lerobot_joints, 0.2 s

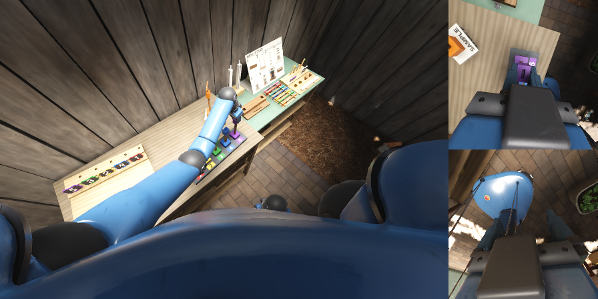R joints -9 -48 135 0 -86 9, 150 -205 856, 1 0 -100, 0 -100 0, 94. L joints -31 43 61 7 -85 -21, 631 -154 993, 21 -27 -94, -80 -60 0, 25. Torso joints 741. Base. Camera 94 -9 1648, 47 -7 -88, -14 -99 0
{"right_j1.pos": -9.1, "right_j2.pos": -48.2, "right_j3.pos": 134.6, "right_j4.pos": 0.0, "right_j5.pos": -86.2, "right_j6.pos": 9.2, "right_grip.pos": 100, "left_j1.pos": -31.4, "left_j2.pos": 42.9, "left_j3.pos": 60.6, "left_j4.pos": 7.3, "left_j5.pos": -84.7, "left_j6.pos": -21.0, "left_grip.pos": 27, "t1.pos": 741.2, "forward.pos": 0.0, "left.pos": 0.0, "turn_left.pos": 0.0}

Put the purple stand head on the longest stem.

{"right_j1.pos": -9.1, "right_j2.pos": -48.2, "right_j3.pos": 134.6, "right_j4.pos": 0.0, "right_j5.pos": -86.1, "right_j6.pos": 9.2, "right_grip.pos": 100, "left_j1.pos": -31.4, "left_j2.pos": 42.6, "left_j3.pos": 60.1, "left_j4.pos": 7.3, "left_j5.pos": -84.0, "left_j6.pos": -21.1, "left_grip.pos": 16, "t1.pos": 741.2, "forward.pos": 0.0, "left.pos": 0.0, "turn_left.pos": 0.0}
